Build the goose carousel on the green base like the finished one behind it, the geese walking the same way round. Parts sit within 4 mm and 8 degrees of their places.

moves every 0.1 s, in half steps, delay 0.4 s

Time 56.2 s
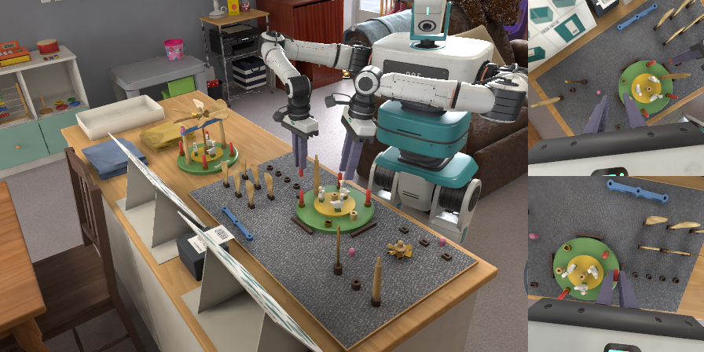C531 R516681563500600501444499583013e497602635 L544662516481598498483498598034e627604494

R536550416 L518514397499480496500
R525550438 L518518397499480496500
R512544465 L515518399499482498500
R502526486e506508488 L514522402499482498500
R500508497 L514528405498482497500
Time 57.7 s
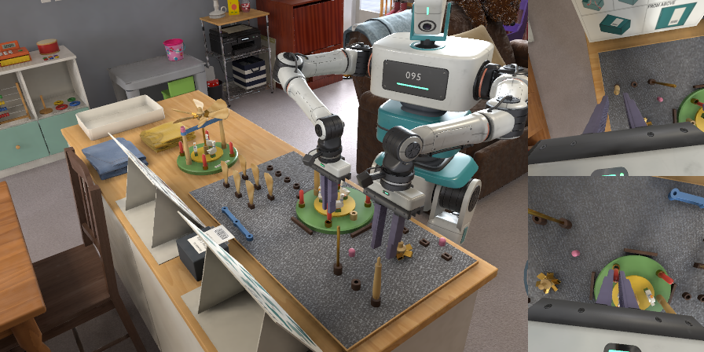C531 R533696527500600500444500583013e508609596 L555674453490599493444500583034e628612491

R501522502 L493546497
R500520500 L496532498
R500512500 L499516498
hold
hold
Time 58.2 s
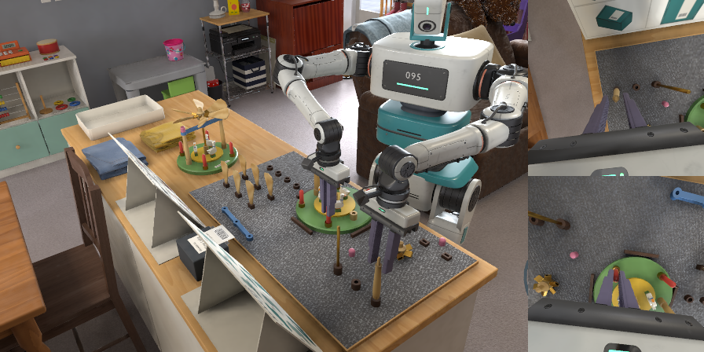C531 R532699527500600500444500583013e509611595 L553686453490599493444500583034e627619492

R500502500500500500514 L500500500500500500466
hold
hold
hold
hold
hold
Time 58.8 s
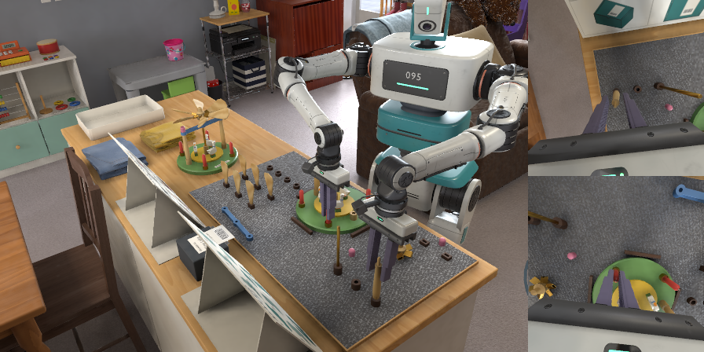C531 R532702527500600500444500583013e509612595 L553691453490599493444500583034e626621492

R500496500 L500498500
R500484500 L500488500
R500468500 L500476500
R500454500 L500464500
R497446502500502500500 L499456506
R482446505500516500500 L499452537
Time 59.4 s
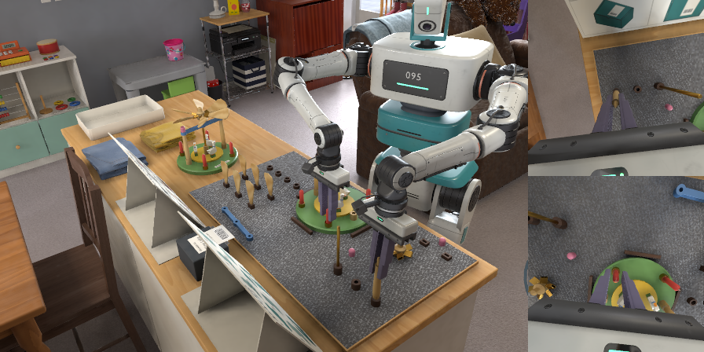C531 R532702527500600500444500583027e509613595 L553690453490599493444500583014e626621492

R464450511500532500500 L500454570
R445468516502538499500 L500462590500500500500e537470486
R433488520502538499500 L500474598e526474492
R429502520500538500500 L501482602
R428506519500538500500e486498529 L501486602
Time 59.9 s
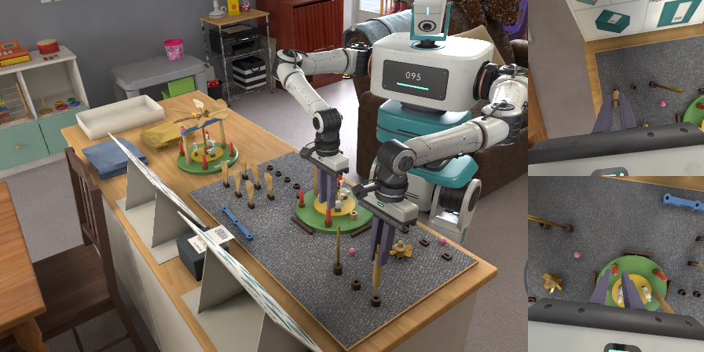C531 R530690527499600500448500586027e508607597 L553681456490599493444500583014e628616491

R428510519500538500500 L499488603
R429512520500538500500 L499490603
R429516520500538500500 L499494603
R428516519500538503500 L501496602
R431518519500538503500 L501500602
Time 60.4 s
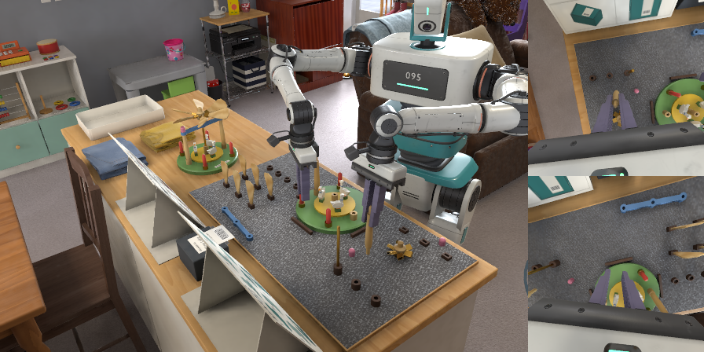C531 R510686533500600500486500599027e503605607 L552673485490599492444501583014e634608489

R431520519500538500500 L501504602
R431522519500538500500 L499512600
R431522519500538500500 L499520596
R431522519500538503500 L500526573
R433526520500538503500 L501530543
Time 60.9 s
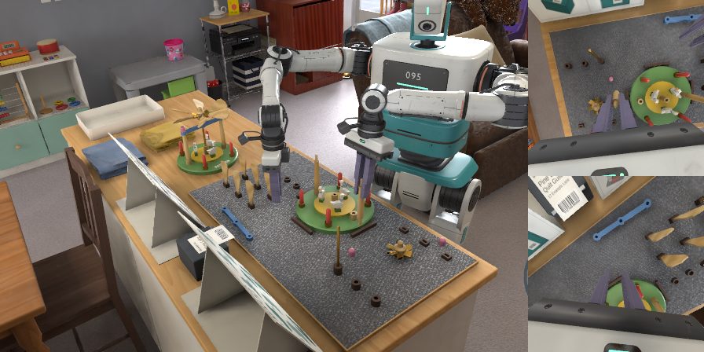C531 R493690537500600500520500598027e501608611 L552672511490599492444501583014e630606492

R434528517500538500500 L500520517
R435532516500538500500 L499506506501500502500
R438536516501538502500 L500500500
R445540516501538502500
R464540511498538501500
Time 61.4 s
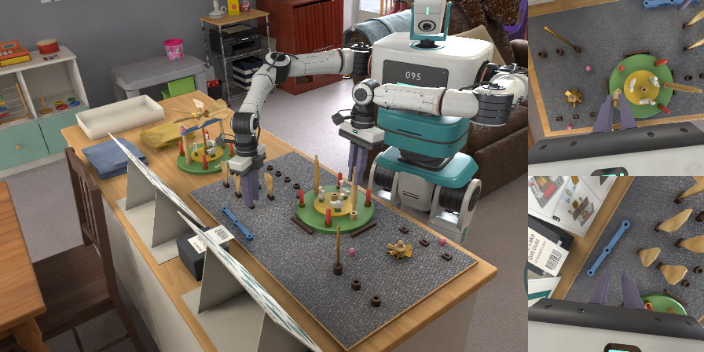C531 R471697543500600500558500582027e500615611 L552678534491599493444501583014e621608497

R482534503498534501500
R493520500500520503500
R497506500501506502500
hold
R502500499500500500500
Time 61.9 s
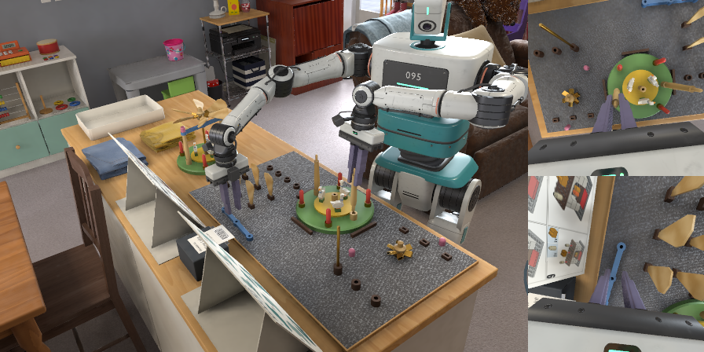C531 R458708547501600500583499555027e502624605 L552678534490599493444500583014e621608496

hold
hold
L501504502
L502508503
R498508501 L502518503
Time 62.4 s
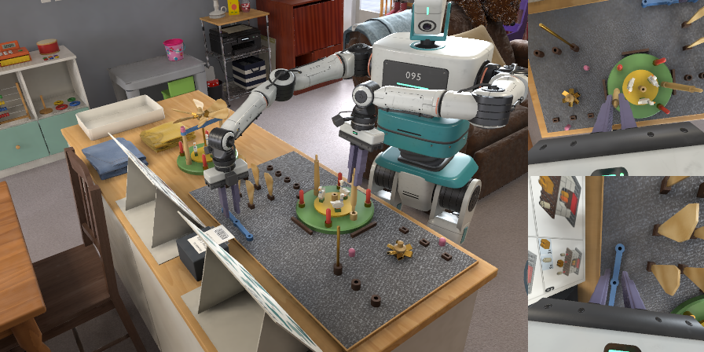C531 R457710547500600500586500550027e503625604 L552678534490599493444500583014e621608496

R498516501 L501528502
R500524500 L500530500
R500526500 L500528500
R500516500 L500518500
hold
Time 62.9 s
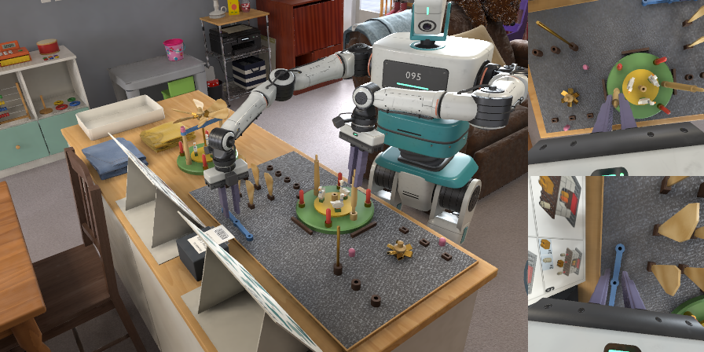C531 R457710547500600500586500550027e503625604 L552680534490599493444500583014e621609496

R500500500
R500502500500500500474 L500502500500500500516
hold
hold
hold
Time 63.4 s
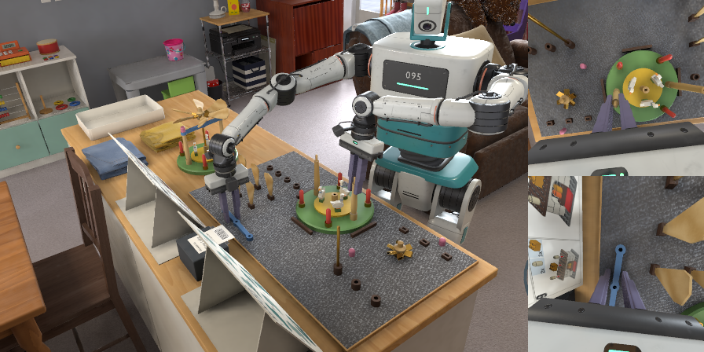C531 R457715547500600500586500550027e504628603 L552686534490599493444500583014e621612496

hold
hold
R500496500 L500494500
R500486500 L501476502
R503468500 L505456504
R511436502 L508436504
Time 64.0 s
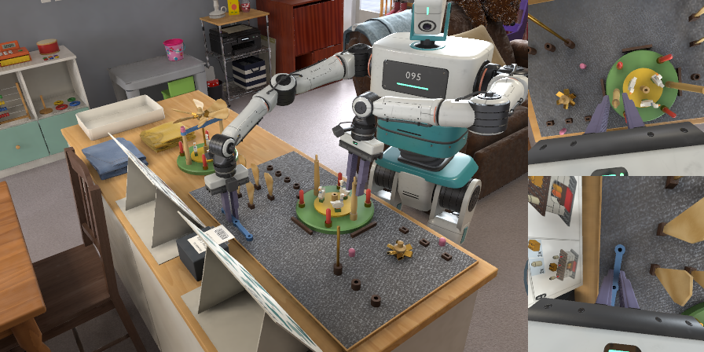C531 R457715547500600500586500550013e504628603 L552686534490599493444500583030e621612496

R525410504500498500500e481430543 L506420501500500500494e504478502
R543404506 L497420475e514456502
R562412508 L485432444
R573422510500498497500 L475452420
R580430510500496497500 L469474407
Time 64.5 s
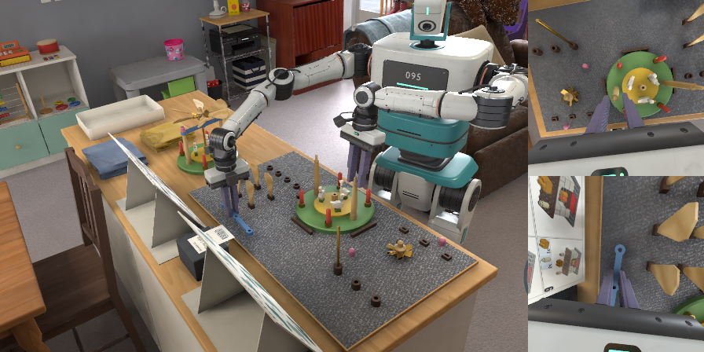C531 R458707547500600500586500550013e501623606 L553677535490599493444500583030e622607496

R588436511 L463490402
R593442511502498499500 L463504402
R596450511 L464514403
R598456512500498497500 L462522404
R601462512e509466516 L462532407
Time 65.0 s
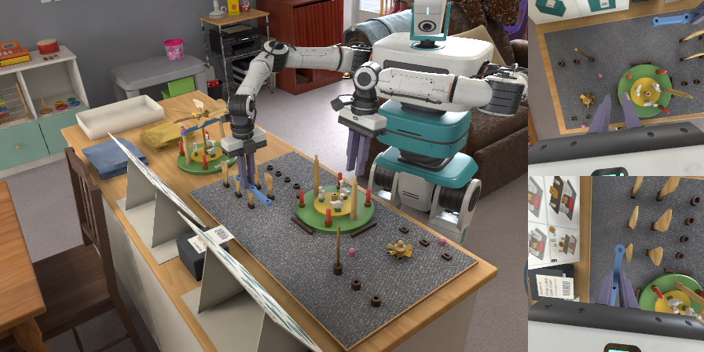C531 R477682550499600499585501553013e498603623 L548660516490599494444500583024e625601496

R604466513500498497500 L464538413
R607472513502496499500 L472542436
R607478513 L481540462
R607488513500498497500 L490524482
R603498511500498497500
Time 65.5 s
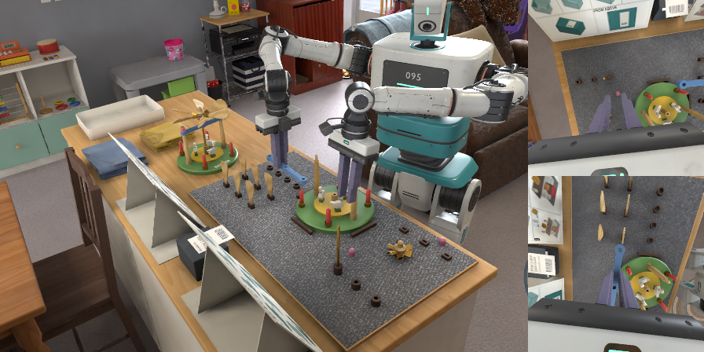C531 R502670553499600499584501554013e499595629 L539665492490599494444500583024e620606497

R575518509500498497500
R542530505
R518524502
R504508499e502496496
L500500500
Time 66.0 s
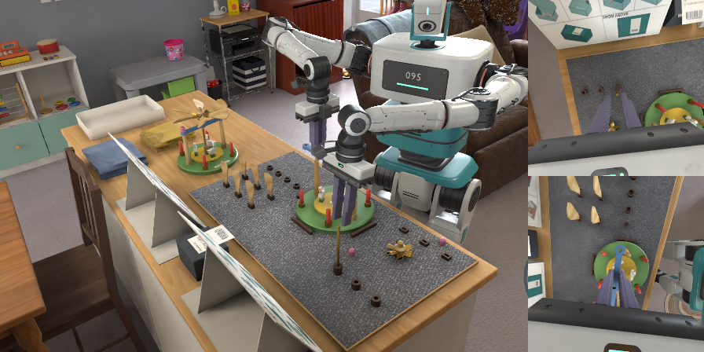C531 R530665558499600500583501556013e502589627 L535672482490599493444500583024e615610500

hold
hold
hold
R499504498498500501500
R497510500497500502500
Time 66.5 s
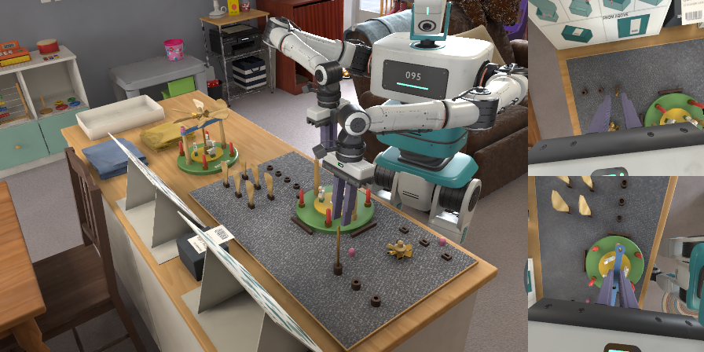C531 R536669558500600500583500556013e503589624 L535672482490599493444500583024e616610500

R497518500
R500522500
R500514500
hold
hold
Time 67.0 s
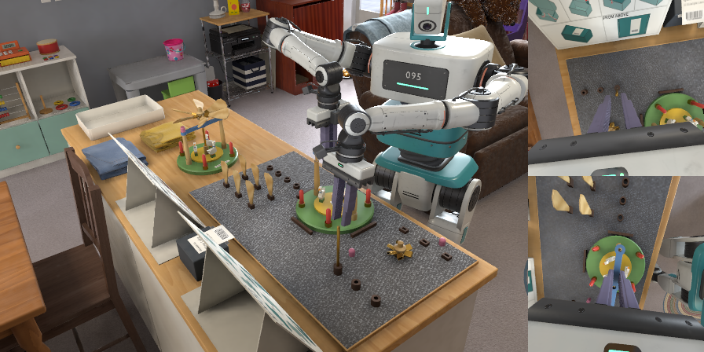C531 R536672558499600498583502556013e502590625 L535672482490599493444500583024e616610500

R500508500 L494536499
R500516500 L490570500
R499520498 L492564499
R500518500 L496536498
R501510502 L499516498500500500500
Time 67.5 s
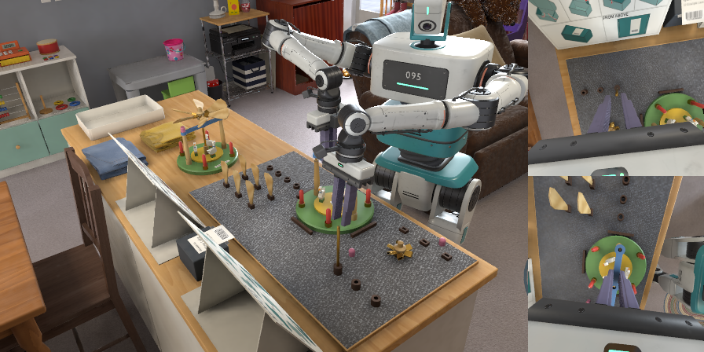C531 R536674558499600498583502556013e502590624 L534673482489599493444500583024e616610500

hold
L500500500
R499504498500500500513 L500500500500500500476
hold
hold
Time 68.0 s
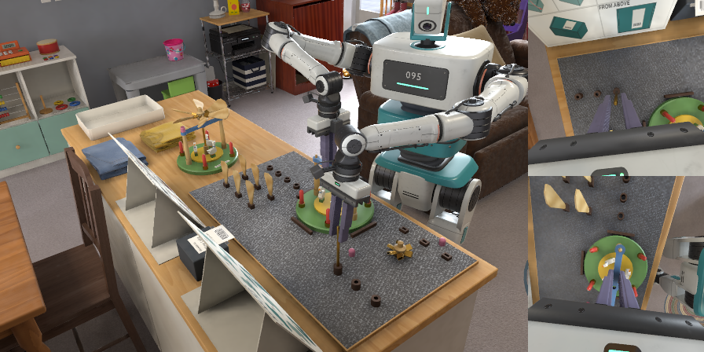C531 R536677558499600499583502556013e501592623 L533685481490599493444500583024e614617501

hold
hold
hold
hold
hold
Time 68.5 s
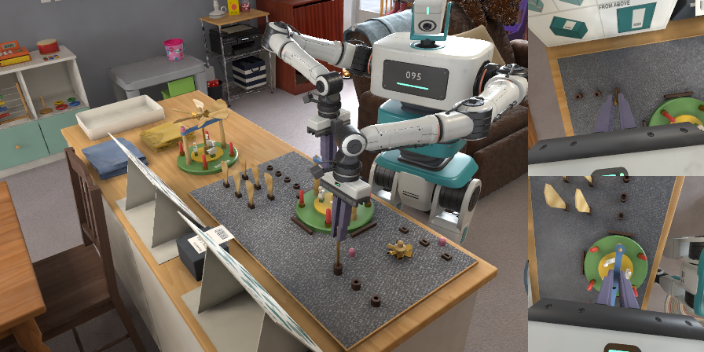C531 R536677558499600499583502556013e501592623 L533685482490599493444500583006e614617501

R500496500 L500496500
R501480502 L500486500
R497464507500500500512 L500472500
R482454530 L501458502
R467450557 L500448507
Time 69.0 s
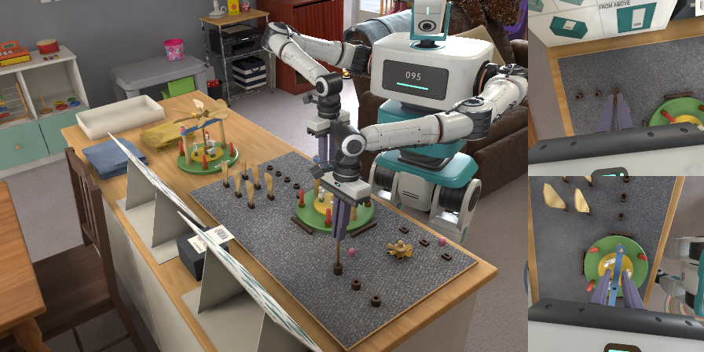C531 R536678558499600499583502556026e501592623 L533685481490599493444500583006e614617501

R453458577e493502602 L503440532
R449470584500500500500e498512609 L505438560
R449478587 L508440575
R449482587 L508444582
R446486587 L507446583
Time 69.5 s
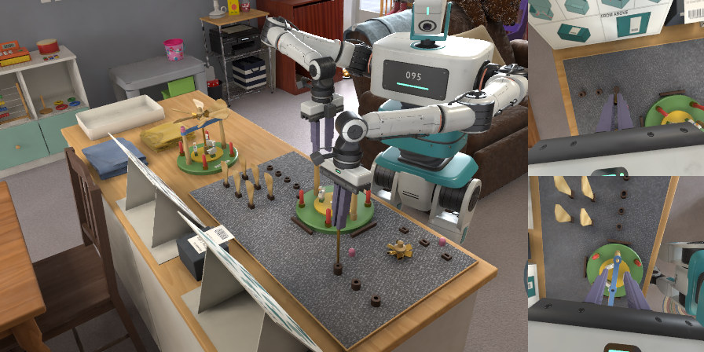C531 R530667567499600498583502556038e501590633 L533674483490599493444500583006e614612501

R444486588 L507448583
R447488588 L508448585
R448490586 L508448585
R456494570 L508450585
R468498549 L508454587
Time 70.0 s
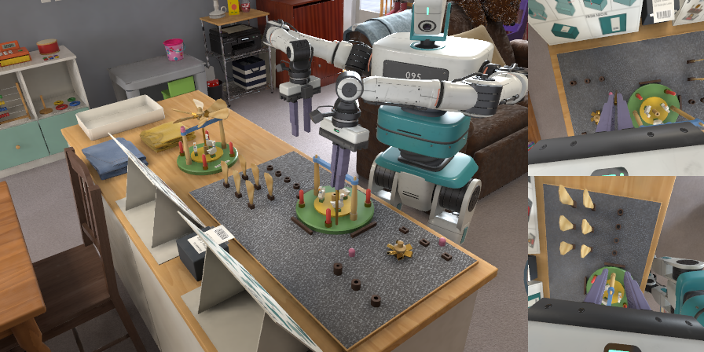C531 R514661593499600497583502556038e502603668 L535657507490599493444500583006e616601502

R484500526 L509456589
R494500509 L510462591
L510472591
L509486589
L507504569
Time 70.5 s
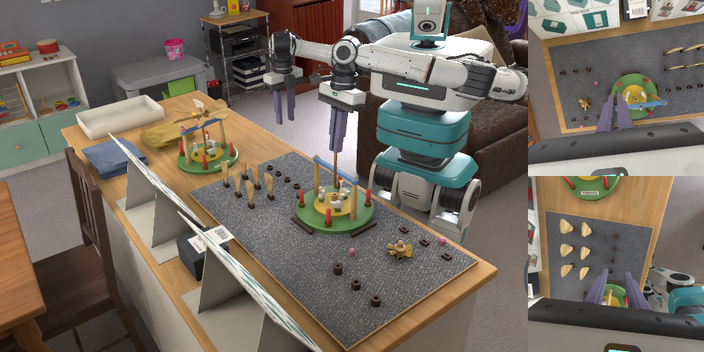C531 R504660609499600498583502556038e507614682 L537644528490599493444500583006e614594507

L504520544
L502518520
hold
hold
hold
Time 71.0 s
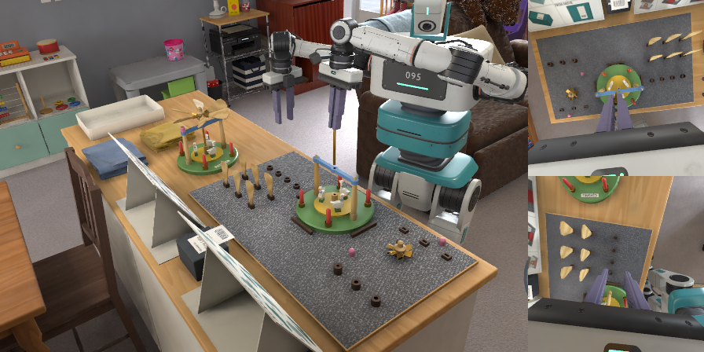C531 R504660609499600498583502556038e508614682 L539641551490599492444501583006e608589516

hold
hold
hold
L499500498
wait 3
L503504500
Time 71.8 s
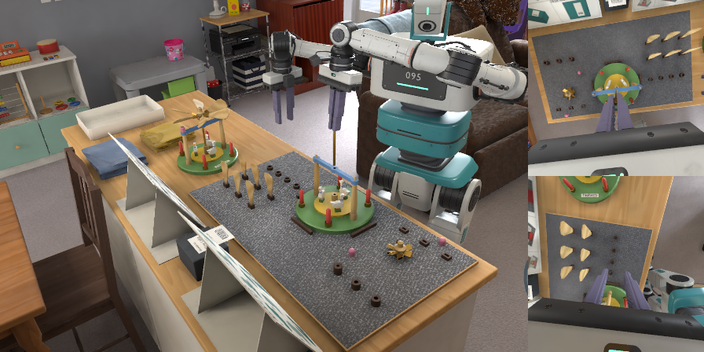C531 R504660609499600499583502556038e508614682 L539642552490599493444500583006e608589516

L504508502
L503510500
L500512500
L500512500
L500510500
L500506500
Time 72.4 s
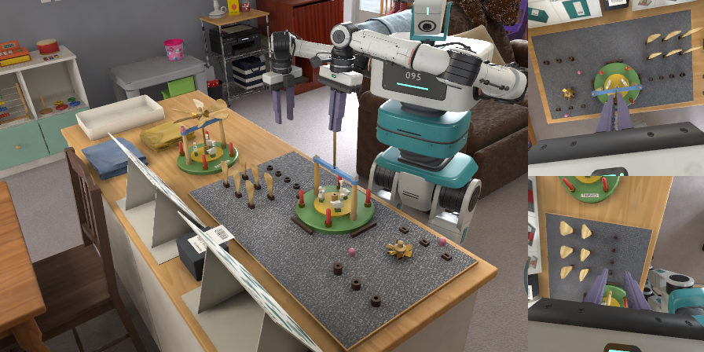C531 R504660609499600499583502556038e508614682 L540644552490599493444500583006e608590516

hold
hold
hold
L500540500
L500580500
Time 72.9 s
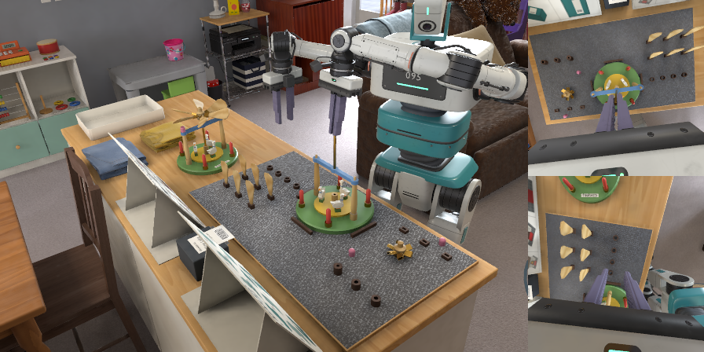C531 R504660609499600498583502556038e508614682 L540646552490599493444500583006e608591515

L500594500
L500588500
L500566500
L500542500
L500530500
L500526500498500501513
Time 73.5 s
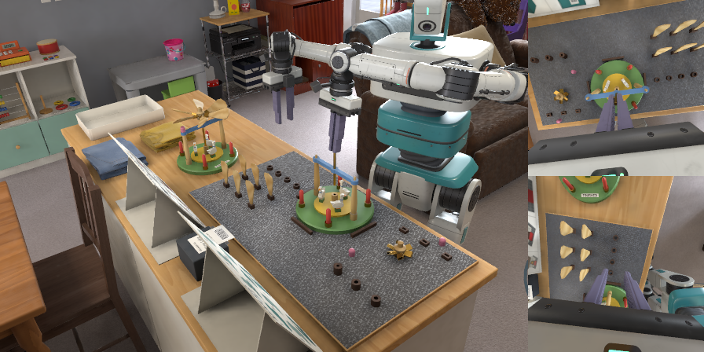C531 R504660609499600499583502556038e508614682 L540663552490599493444500583006e607597512

L500516500
L500506500
hold
L500496500
L501482502
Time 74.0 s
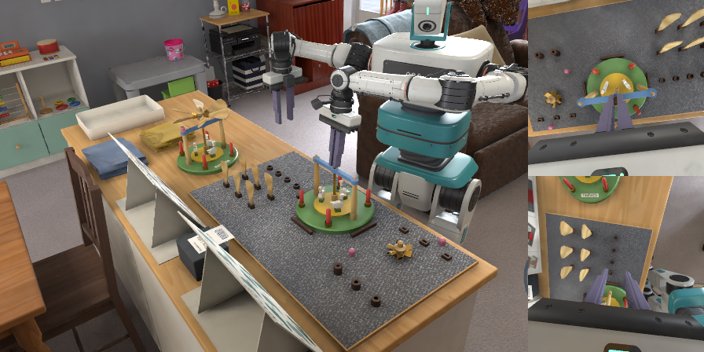C531 R504660609499600498583502556038e508614682 L540674552490599492444501583010e606603511

L504466502
L507452503
L510442500500500500519
L532442487502500499500
L557448470502500496500
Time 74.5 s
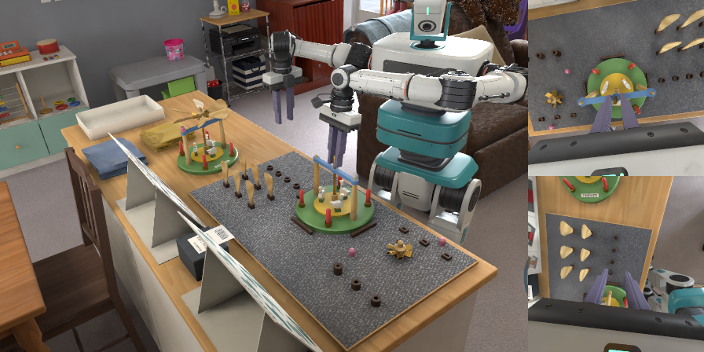C531 R504660609499600498583502556038e508614682 L540670552490599492444501583019e606602511

L573472454502500496500
L578500448502500496500
L577524446502500496500
L574536446502500496500
L573546447502500496500e573522454
